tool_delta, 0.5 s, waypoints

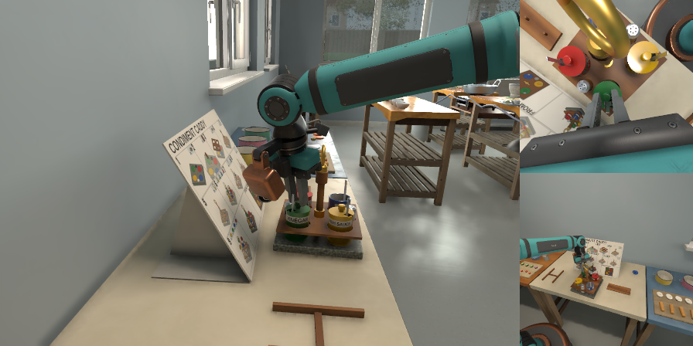R 87 296 737, 18 97 19, 71 0 -70, 19. Camera 408, 0 31 95, 100 -1 0

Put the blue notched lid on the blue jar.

R545433463505492476507
